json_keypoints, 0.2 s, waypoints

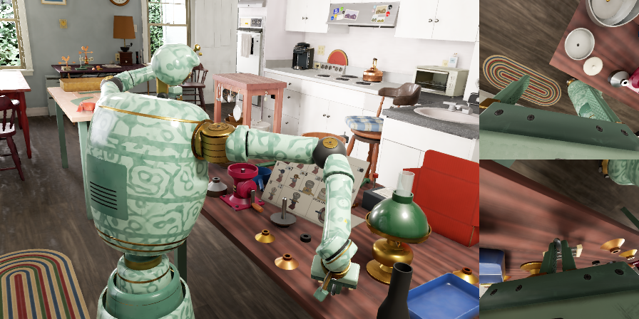R 96 -634 51, 50 13 -86, -24 97 0, 11. L 557 396 301, 0 0 -100, -15 -99 0, 110. Base. Camera -797 -919 709, 78 53 -32, 57 -82 4
{"right": {"points": [35.6, -649.4, 153.3, 99.4, -648.9, 50.5, 91.9, -619.2, 50.6]}, "left": {"points": [557.1, 395.8, 421.0, 547.1, 331.6, 301.0, 567.0, 460.1, 301.0]}, "base": [0.0, 0.0, 0.000]}

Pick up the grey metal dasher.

{"right": {"points": [89.0, -637.0, 218.9, 119.3, -639.4, 102.4, 114.1, -619.7, 102.4]}, "left": {"points": [556.7, 396.1, 420.6, 547.8, 331.9, 300.5, 566.7, 460.6, 300.7]}}
